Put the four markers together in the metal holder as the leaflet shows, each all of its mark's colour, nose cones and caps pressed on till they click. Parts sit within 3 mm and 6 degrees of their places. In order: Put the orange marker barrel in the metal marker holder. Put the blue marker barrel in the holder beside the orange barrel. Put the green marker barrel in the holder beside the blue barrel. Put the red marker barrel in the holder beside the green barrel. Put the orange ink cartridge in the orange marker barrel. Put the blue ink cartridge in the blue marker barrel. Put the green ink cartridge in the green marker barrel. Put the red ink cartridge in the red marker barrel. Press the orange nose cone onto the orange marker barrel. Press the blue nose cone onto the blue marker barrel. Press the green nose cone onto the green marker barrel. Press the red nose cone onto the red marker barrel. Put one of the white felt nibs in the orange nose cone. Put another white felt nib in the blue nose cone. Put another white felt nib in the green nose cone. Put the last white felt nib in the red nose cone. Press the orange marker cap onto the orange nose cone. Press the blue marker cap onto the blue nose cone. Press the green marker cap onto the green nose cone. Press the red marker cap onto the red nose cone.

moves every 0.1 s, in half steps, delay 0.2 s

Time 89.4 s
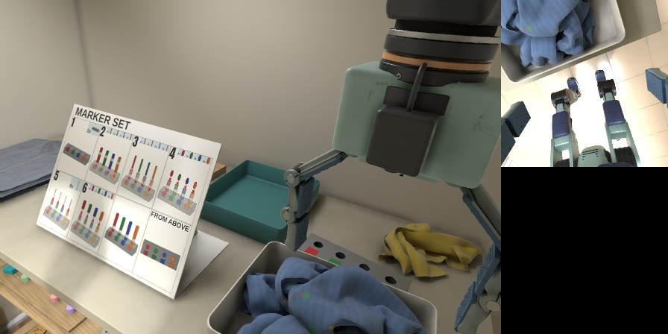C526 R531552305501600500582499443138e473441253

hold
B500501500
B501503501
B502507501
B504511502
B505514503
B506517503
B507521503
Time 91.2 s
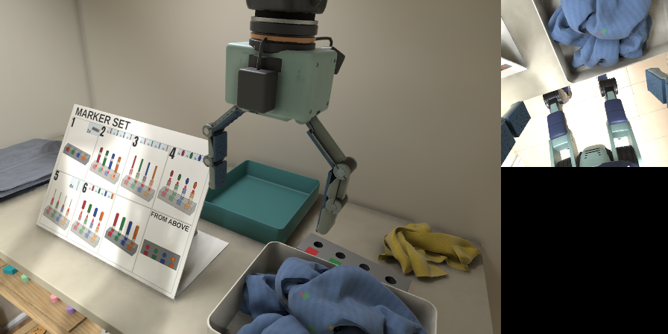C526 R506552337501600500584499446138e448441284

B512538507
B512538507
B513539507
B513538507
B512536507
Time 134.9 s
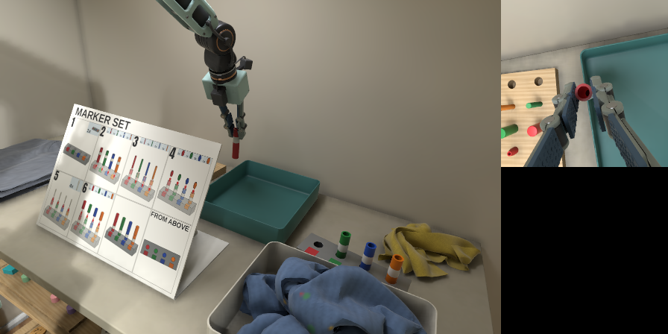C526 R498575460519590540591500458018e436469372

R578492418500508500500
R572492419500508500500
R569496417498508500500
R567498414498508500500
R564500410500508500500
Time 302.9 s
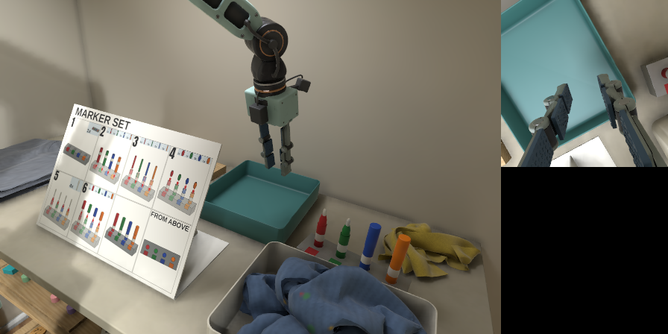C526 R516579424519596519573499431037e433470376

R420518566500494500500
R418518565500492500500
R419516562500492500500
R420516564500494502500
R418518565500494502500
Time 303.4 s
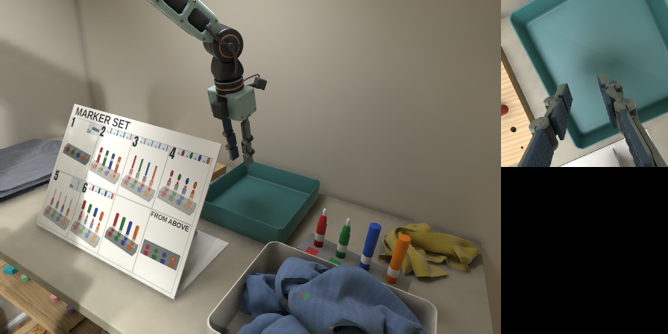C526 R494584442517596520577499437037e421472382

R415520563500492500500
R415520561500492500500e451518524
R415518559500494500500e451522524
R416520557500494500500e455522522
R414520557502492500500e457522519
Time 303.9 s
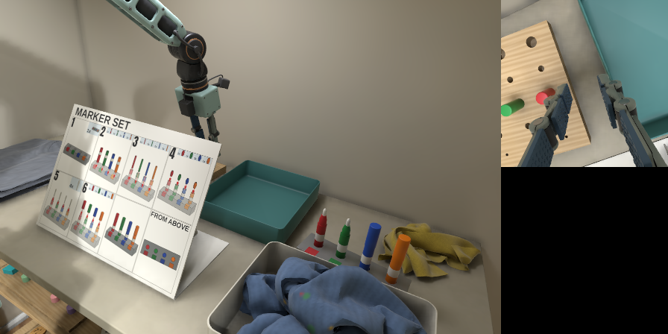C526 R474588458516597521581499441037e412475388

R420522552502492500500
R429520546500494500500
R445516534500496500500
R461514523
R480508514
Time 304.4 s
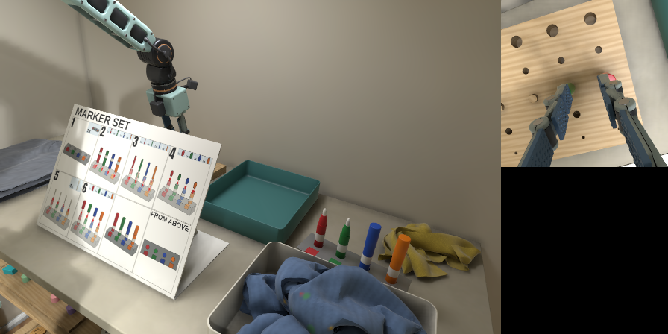C526 R450594474515596522585499447037e399483394

hold
hold
hold
hold
R500514500
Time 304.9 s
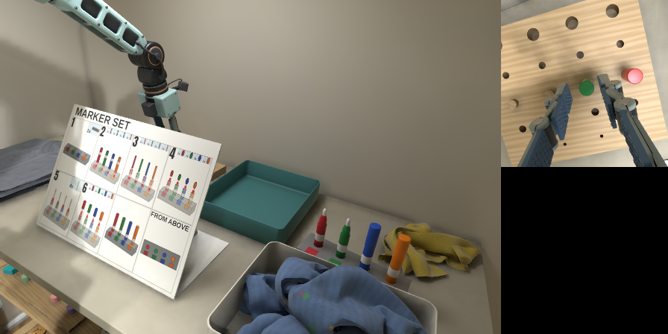C526 R446596476515596522585499447037e398484395

R500530500
R500540500
R500540500
R502530500
R502518500
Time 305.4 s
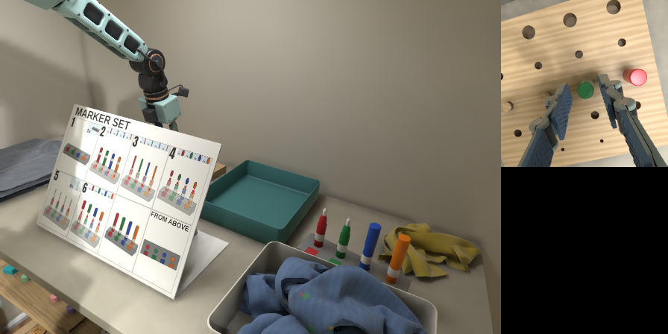C526 R446602476515596522585499447037e399488397

R500508500
hold
hold
hold
R500500500500500500474
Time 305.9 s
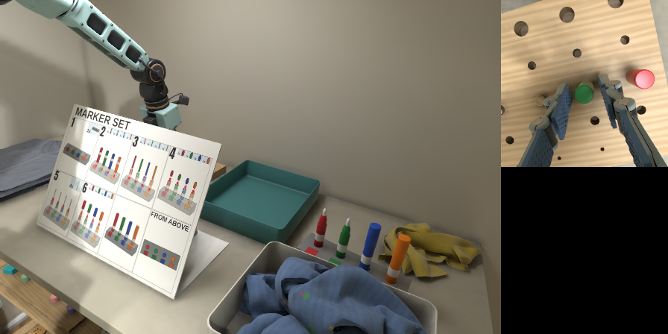C526 R446606476515596522585499447037e399489398

hold
hold
hold
hold
hold
R500492500
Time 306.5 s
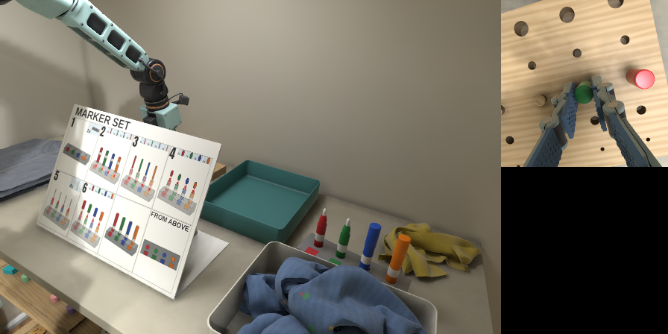C526 R446606476515596522585499447020e399489398

R500476500
R502454498
R507434495500504500500
R525430482500506500500
R552440461498508500500e514460475
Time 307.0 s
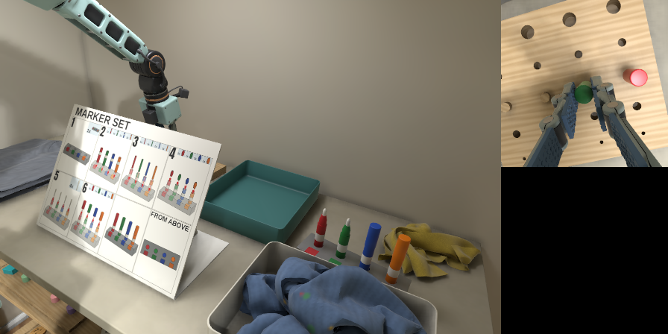C526 R447597476515596523584499446020e398484395

R576454445498508502500e528462475
R585466437500506502500e536466474
R586474435500506500500e540470473
R584478435498508500500
R584480435498508500500
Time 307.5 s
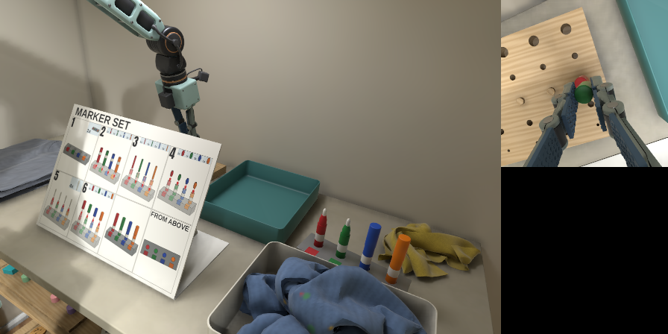C526 R466585461516596522581500441020e406474387

R586482433500508500500
R584484431500508498500
R584484431500508498500
R584486431500508500500
R586486431500506500500
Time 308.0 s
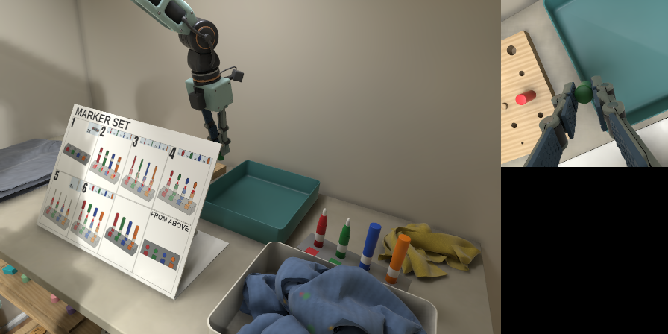C526 R487580444517596520576500435020e416469382

R583488429498506500500e540498483
R581490430498508498500
R579490430500508498500
R581490428500508500500
R581490428500508500500
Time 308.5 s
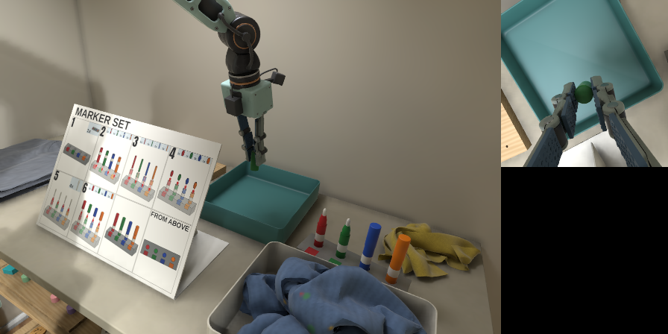C526 R510577425519597518572499430020e427467376

R581494428500506498500
R581496426500506498500
R578496424500508500500
R578496424502508500500e549518478
R578498424502508498500
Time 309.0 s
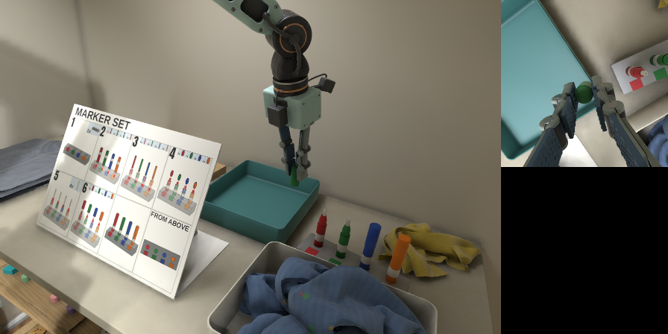C526 R532575405520597517567499426020e441469369

R573502429500508498500
R566504436500508498500
R549508451
R533510466
R517510483
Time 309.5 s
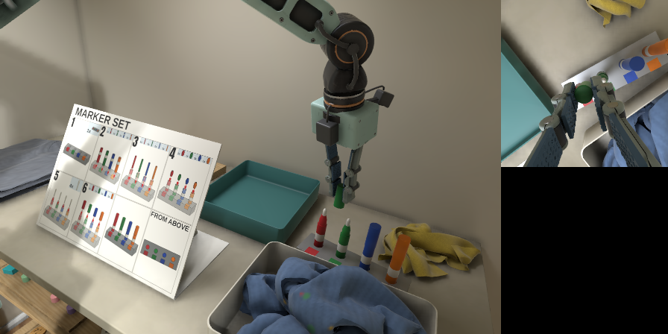C526 R552576384521596516561500421020e456476361

hold
hold
hold
hold
R500510500
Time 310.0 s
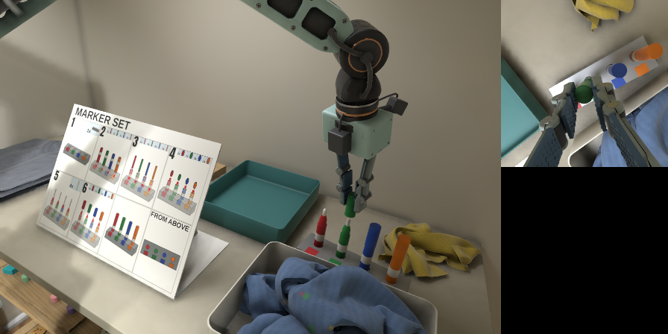C526 R554577382522596516561499421020e458477360

R500522500
R502534500
R502538500
R500536500
R500534500
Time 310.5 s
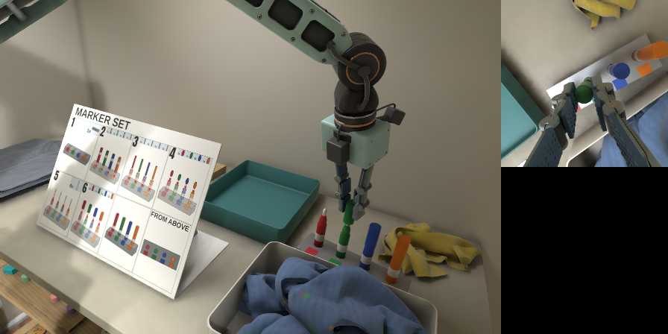C526 R554582382522596516561499421020e459478360

R500530500
R502526500
R500518500
R500516500498500502500
R498508500
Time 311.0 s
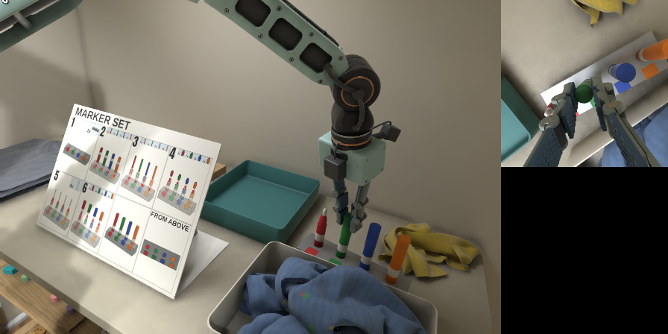C526 R555589382522596516561499421020e461482361

R498502500
R498500500
hold
hold
R498500500500500500517
hold
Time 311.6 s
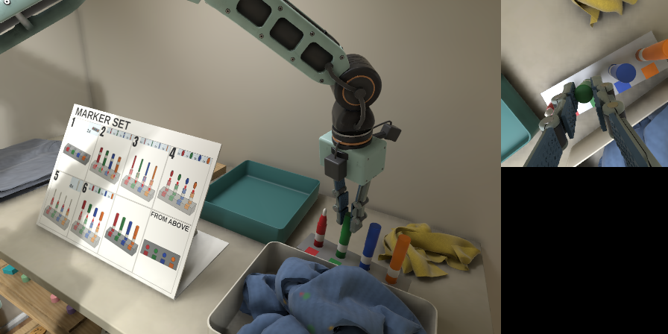C526 R555589382522596516561499421020e461482361

R500500500
hold
hold
hold
R500494500
R500484500
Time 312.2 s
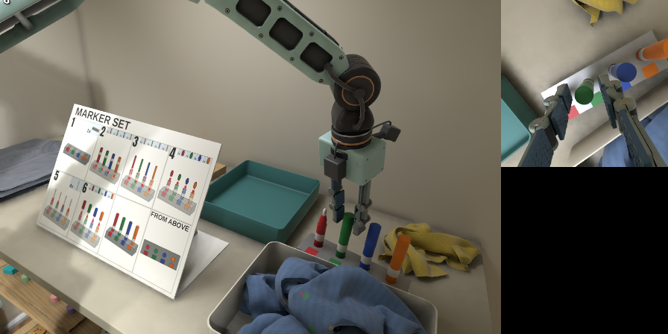C526 R554589382522596516561499421037e461482361

R500464500
R500442500e484482503
R485442519500498500500e473476509
R458464552500496502500
R438486577498492502500
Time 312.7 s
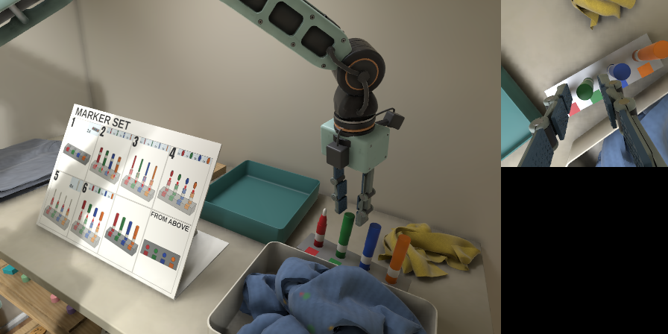C526 R554579382522596516561499421037e457477361

R431500585498492500500
R431506583500492500500
R428510581500492500500
R428512579500490500500
R428514577500490500500
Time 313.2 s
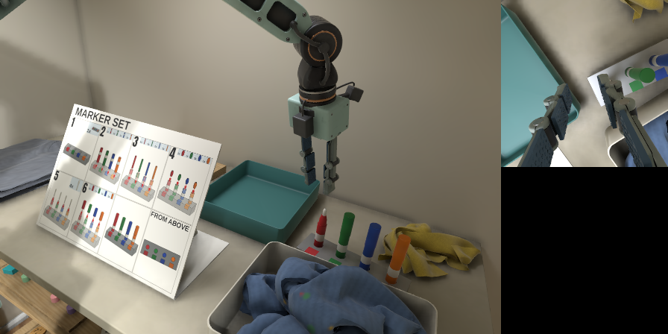C526 R537577403520596517567499425037e445472369

R425516575500492502500e457500532
R423516574500492502500e455502534
R423518572500492500500
R423518572500492500500
R421518570500492502500
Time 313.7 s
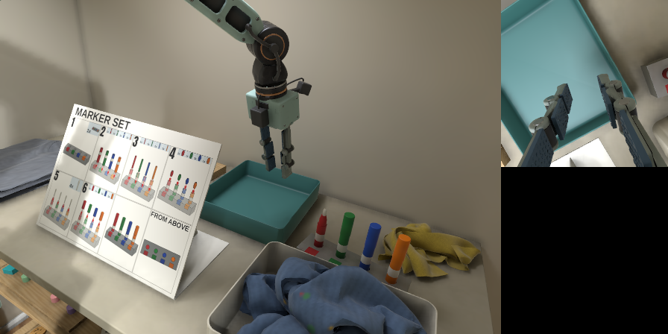C526 R517581424519596519573499431037e433472377

R420518568500490500500
R418520567500490500500
R418520565500492500500
R419520562500492500500
R415520563500492502500
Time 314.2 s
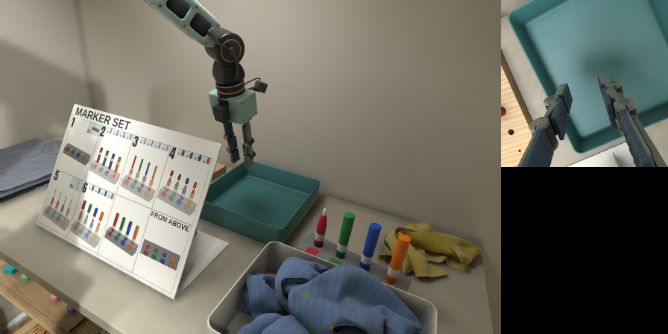C526 R495586443517596520578499437037e422473384

R413522561500492502500e453518524
R413522559500490500500
R418522552500490500500
R427522547500492500500
R443518536502494500500
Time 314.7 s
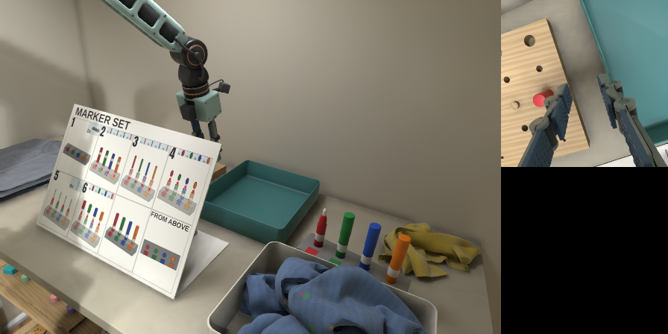C526 R472592460515597521583499444037e410478390

R461514523
R480510512
R493504505
hold
hold
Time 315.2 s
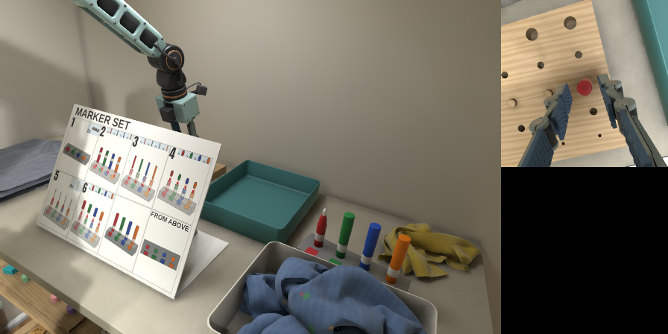C526 R460596467515596522585499447037e406481392

hold
hold
R500514500
R502530500
R502540500
R502540500
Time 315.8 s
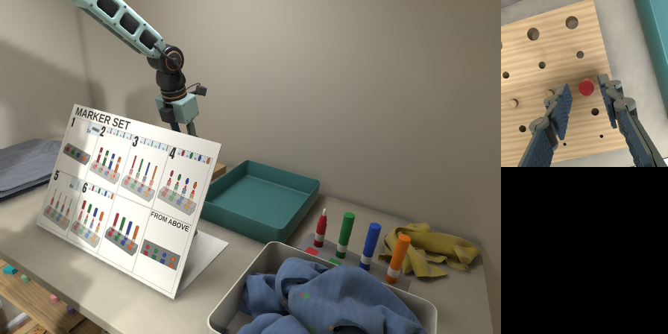C526 R460598467515596522585499447037e406482393

R500528502
R500518500
R500508500500500500500
hold
hold
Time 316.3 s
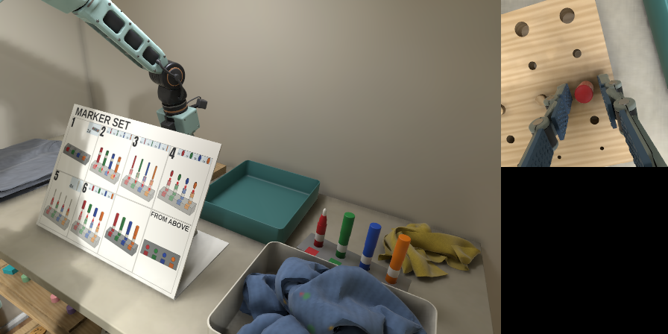C526 R460606467515596522585499447037e408486395

hold
R498500500500500500474
hold
R500500500
hold
hold
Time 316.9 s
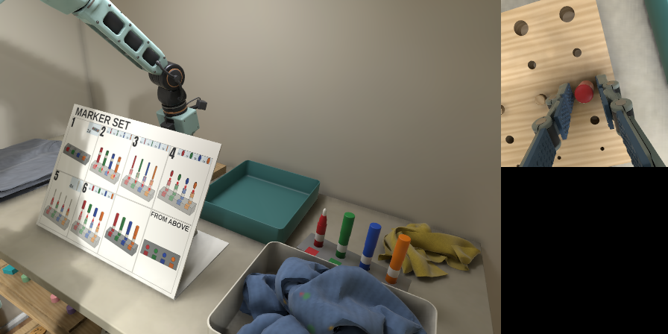C526 R460606467515596522585499447021e408486395

hold
R500492500
R500478500
R502456500500502500500
R504434497498506500500e481472485
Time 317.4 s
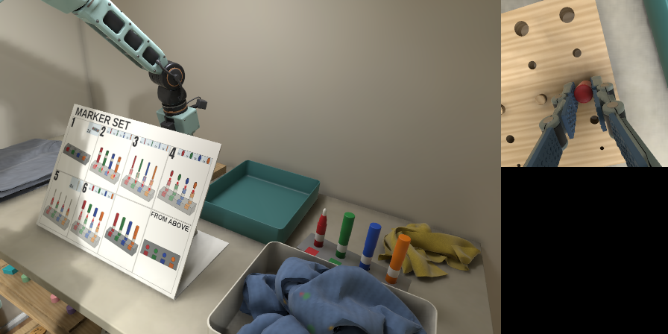C526 R460604467515596522585499447020e407484395

R519428483498508500500e488466480
R547436464500508500500e510462474
R570452448500508500500
R579464440500508500500
R581470438500508500500
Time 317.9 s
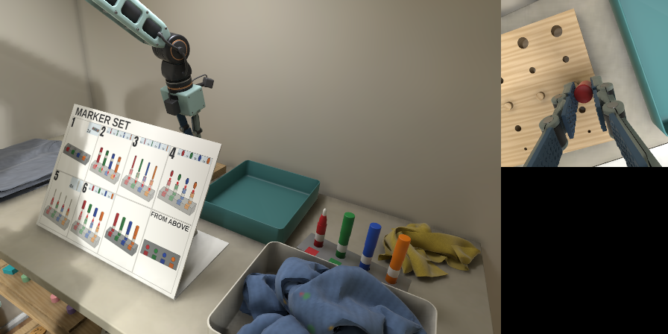C526 R467588462516596521582499442020e406477390

R580474436500508500500
R580478434498510500500
R580480434498510500500
R578484432500508500500e535490480
R579484430500508500500
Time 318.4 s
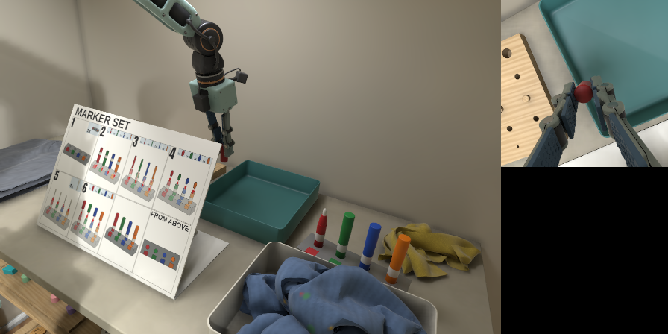C526 R491580442517597519576499435020e419469381

R578486430500508498500
R578486430500508498500
R577488428500510500500
R577490426500510500500
R575492427500508498500
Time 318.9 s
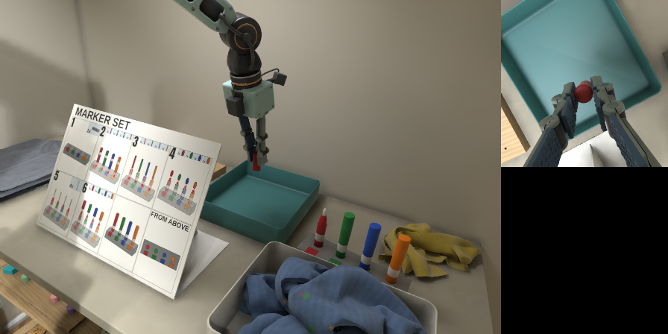C526 R511577425519596518571499430020e428467376

R575492425500508498500
R575494425500510500500e541510481
R573498425500510500500e544514483
R567500430500508498500e541514481
R558504435500508498500
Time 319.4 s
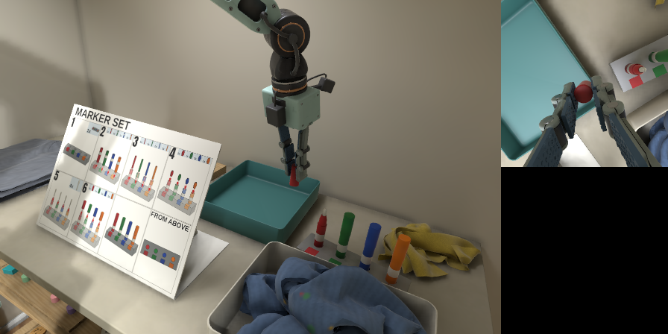C526 R533575402521596516564499423020e442469368

R546508448500506498500
R529512467
R516510485
R505506495
hold
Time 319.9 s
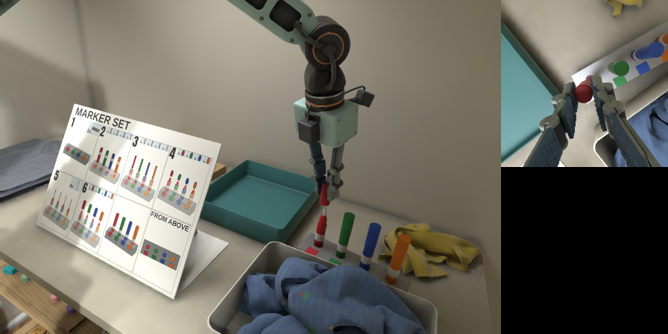C526 R544577390522596516561499421020e449472364

hold
hold
R500508500500500502500
R500520500
R502532500
R502536500
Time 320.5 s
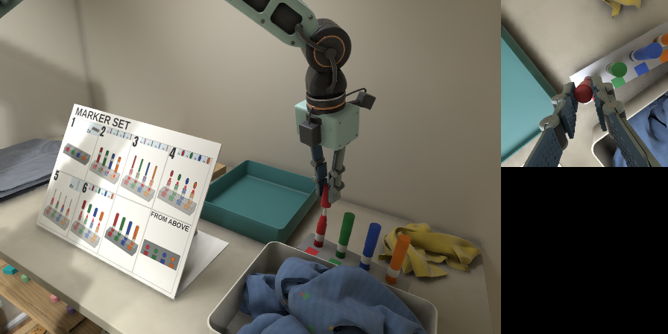C526 R544578390521596516561499421020e451473364

R500536498
R500534500
R500530500
R502526500
R500516500
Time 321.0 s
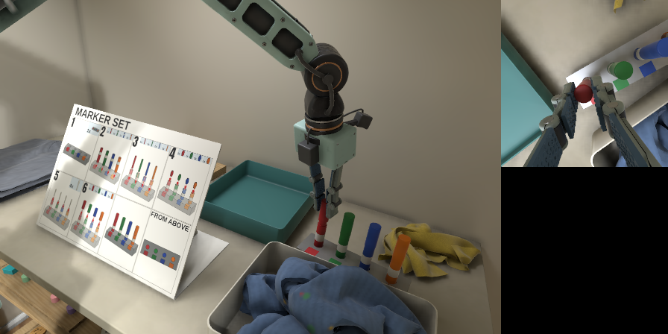C526 R544588390521596516561499421020e454477365

hold
R498508500
R498500500
hold
hold
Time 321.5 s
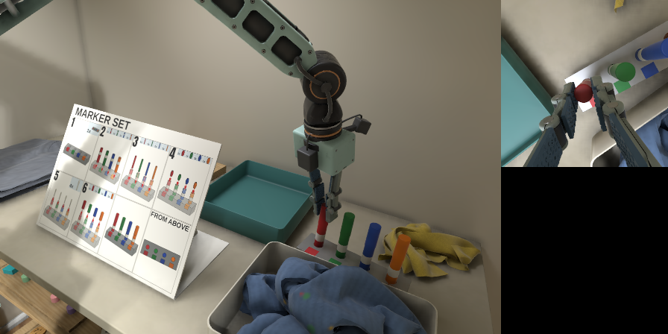C526 R544589390522596516561499421020e454477365

R500500500500500502517
hold
R500498500
hold
hold
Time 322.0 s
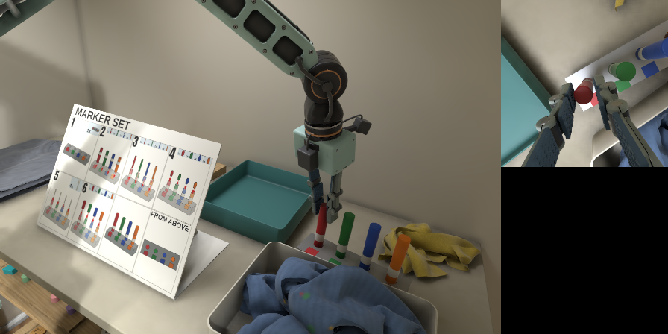C526 R544589390521596516561500421031e454477365

R500490500
R500476500
R500454500
R499436496
R500416486e474468490
